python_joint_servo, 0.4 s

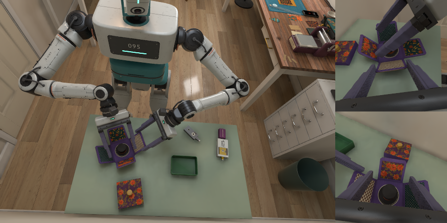R joints 64 32 -78 124 -151 77 63, 501 -9 68, 67 33 -67, 44 -90 0, 97. L joints 46 56 -57 125 -108 51 -5, 441 66 53, 33 -67 -67, -90 -44 0, 82. Torso joints 305. Base. Camera 730 111 861, -49 7 -87, -6 99 11
right.servo_j([1.124, 0.560, -1.358, 2.160, -2.642, 1.337, 1.099])
right.gripper.move(0.097)
left.servo_j([0.809, 0.971, -0.991, 2.179, -1.891, 0.893, -0.083])
left.gripper.move(0.082)
torso.move(0.305)
base.move(0.000, 0.000, 0.000)

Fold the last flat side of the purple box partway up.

right.servo_j([1.128, 0.565, -1.355, 2.174, -2.619, 1.356, 1.097])
left.servo_j([0.806, 0.973, -0.989, 2.173, -1.875, 0.887, -0.090])
left.gripper.move(0.080)
